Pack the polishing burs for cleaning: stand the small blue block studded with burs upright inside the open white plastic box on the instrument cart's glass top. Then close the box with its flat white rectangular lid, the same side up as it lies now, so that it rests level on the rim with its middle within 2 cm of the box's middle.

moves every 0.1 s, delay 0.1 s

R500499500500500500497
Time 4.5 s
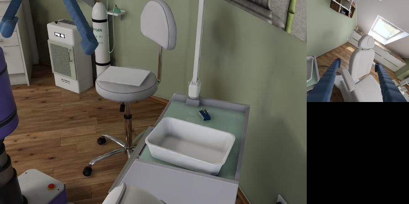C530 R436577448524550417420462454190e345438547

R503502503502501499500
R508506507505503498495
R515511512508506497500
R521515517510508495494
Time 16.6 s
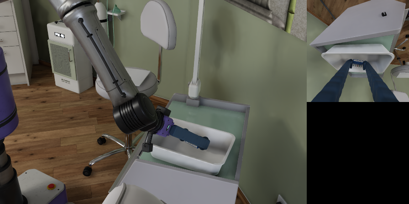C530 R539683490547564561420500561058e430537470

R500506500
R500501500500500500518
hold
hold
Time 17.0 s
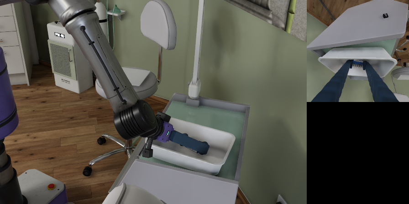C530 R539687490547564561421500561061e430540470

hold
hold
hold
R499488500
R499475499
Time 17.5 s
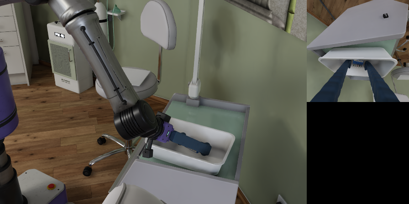C530 R539687490547564561420500561076e430540470

R496463497499501501500
R493456494
R488452494500499502500
R483454497500497503500
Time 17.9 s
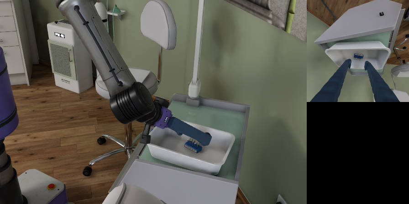C530 R537673489548565560421501562076e426527471

R477467515499494506500
R472481534498491510500
R471491544497490512500
R472495546497490512500
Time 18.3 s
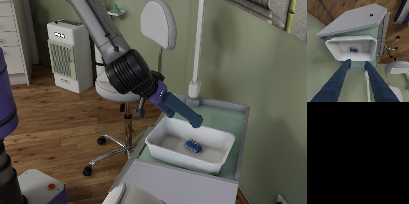C530 R527658495538569561418496557076e422512477

R471497546497490512500
R472498546496489512500
R471498547495488511500
R472497547494488511500
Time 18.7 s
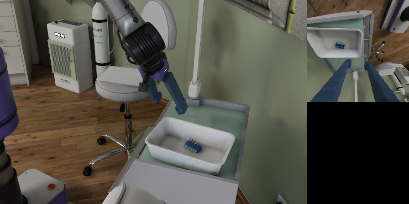C530 R515657515518578560412485546076e425503491

R473498547494489511500
R473499547493488510500
R473499547492487510500
R474499547492488509500
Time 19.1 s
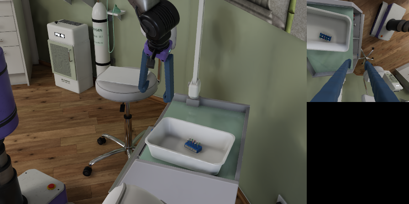C530 R502656535497585553409476533076e429497509

R475500547491488508500
R475500546490487508503
R477500547490486507500
R477501547489486506500
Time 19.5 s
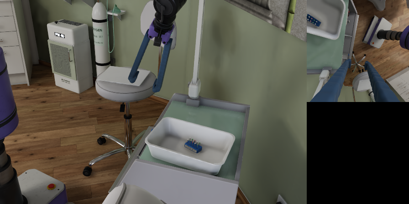C530 R491657556478590538407468520078e432493531

R478501546489486505500
R479502545489486504500
R481504544489487503500
R481503545489487501500
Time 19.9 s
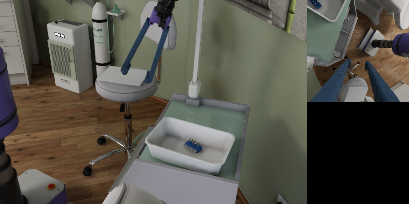C530 R482658577465593515407464506079e434493557

R482504545489486500500
R483504544489486500500
R485505544489487499500
R485506544490487498500
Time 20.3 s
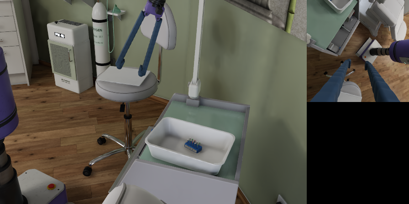C530 R474660597464593490407463493079e431494584

R485507544490486497500
R487507544490486496500
R488507545490487494500
R488508545490487494500
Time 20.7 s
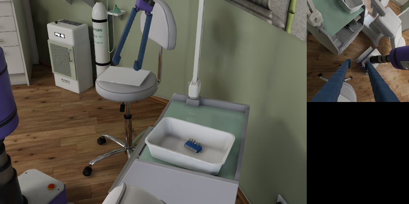C530 R468664617472590467409465479079e423500610

R488508546491486493500
R489509547492486492500
R489509547492487491500
R491511548493487490500
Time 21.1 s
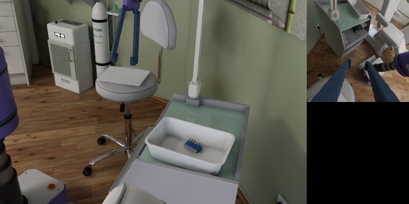C530 R463668638491586449411470465079e411507635

R491512549494487490500
R491511549494487489500
R492511548495487488500
R492512550497488488500
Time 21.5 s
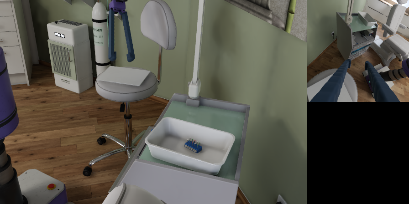C530 R459673660514579440416478451079e396519657

R493512550498488488500
R494513549498488487500
R494514550499488486500
R494515549500488487500
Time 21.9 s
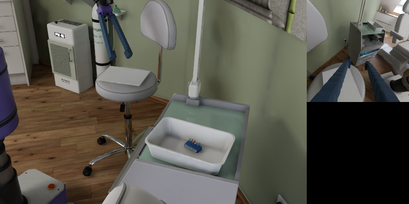C530 R456680682538570440423489438079e380533673

R496521545500489488500
R500528539500490488500
R504536527501492490500
R506538514501494494500
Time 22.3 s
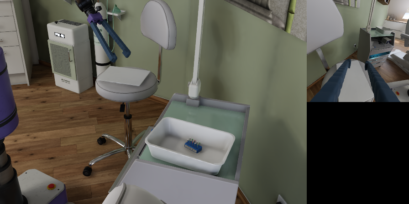C530 R454690703559560446432501427079e366552684

R508533502501496497500
R507525497
R504516496
R503510497
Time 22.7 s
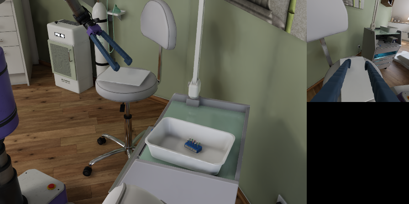C530 R457705706565557449436505424079e364568687

hold
hold
hold
R500499499
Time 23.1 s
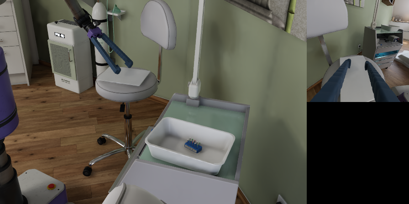C530 R458708706565557450436506423079e365569687

R500499499
hold
R499498498
hold
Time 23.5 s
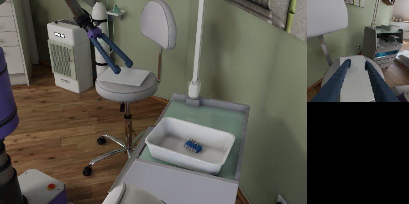C530 R458708705565557450436506423079e365569687

R500498499
hold
hold
R499502501
R498510504
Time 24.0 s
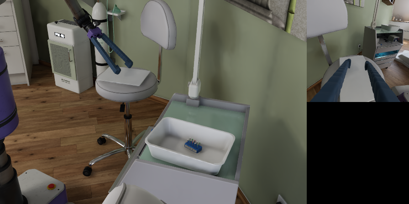C530 R458708705565557450436506423079e365568687

R497516505500500499500
R497518504
R498514503
R500508501
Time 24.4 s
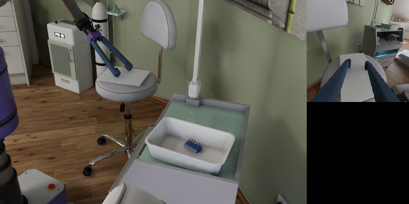C530 R457714707565557450436506423079e364577687

R499506500501498500500
R497505500500496500500
R494504500500495500500
R492504498500494500500
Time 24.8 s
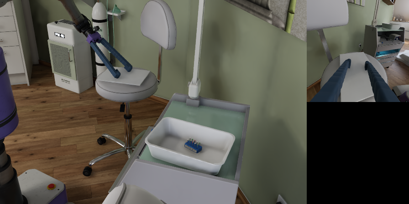C530 R456715708567556451438506422080e363578688

R491503497499493500500
R490503497499492500500
R490503497499492500500
R490503497499493501500
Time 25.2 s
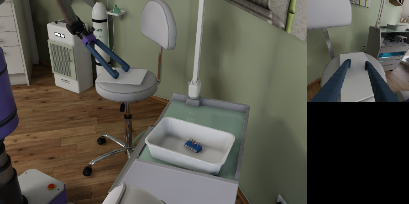C530 R453716707573555459447506415080e359571689

R490503497499493501500
R491503497499493500500
R490503497498493500500
R490503497498493500500
